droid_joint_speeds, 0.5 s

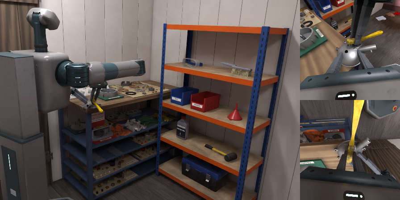R joints 90 13 -101 98 -92 56 23, 567 127 924, 5 40 -92, -89 43 14, 21. L joints 89 64 -117 128 -139 23 38, 555 188 905, 47 -60 -65, -79 -62 0, 58. Torso joints 710. Base. Camera -822 -1152 1470, 84 47 -28, 50 -86 4

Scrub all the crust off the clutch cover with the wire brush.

[-0.01, 0.01, 0.01, -0.03, 0.01, 0.01, -0.04, 1.00, 0.00, 0.00, 0.00, 0.00, 0.00, 0.00, 0.00, 0.55, 0.000, 0.000, 0.000, 0.000]
